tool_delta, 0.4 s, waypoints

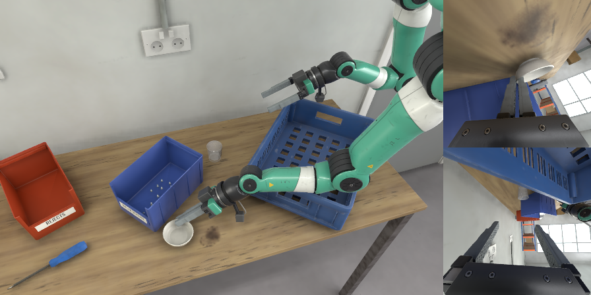R 146 627 813, -88 44 -16, 11 -13 -99, 80. L -121 798 487, -80 59 -14, -5 -30 -95, 5. Base. Camera 825, 0 72 70, 100 0 0

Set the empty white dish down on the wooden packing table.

R500500500 L501499501500500500517 B500500500
